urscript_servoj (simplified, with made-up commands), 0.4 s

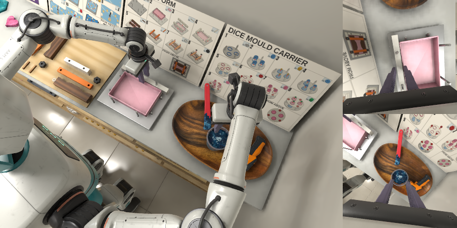R joints 129 47 -126 77 -64 91 -17, 515 -363 212, 0 0 -100, 63 -78 0, 45. L joints 98 9 -104 68 102 -81 -24, 538 38 60, 0 1 -100, -99 -16 0, 27. Torso joints 382. Base. Camera 239 -361 962, 25 21 -94, 64 -77 0
right: servoj([2.2503, 0.8242, -2.1938, 1.3459, -1.1256, 1.5918, -0.2936])
right: rq_move(166)
left: servoj([1.7063, 0.1619, -1.8235, 1.1832, 1.7755, -1.4187, -0.4228])
left: rq_move(200)
set_torso([0.382])
set_base([0.000, 0.000, 0.0000])

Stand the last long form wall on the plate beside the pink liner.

right: servoj([2.2512, 0.8234, -2.1935, 1.3472, -1.1255, 1.5921, -0.2917])
left: servoj([1.7548, 0.2051, -1.7897, 1.2312, 1.7927, -1.4621, -0.3909])
left: rq_move(190)
set_base([0.000, 0.000, -0.0001])
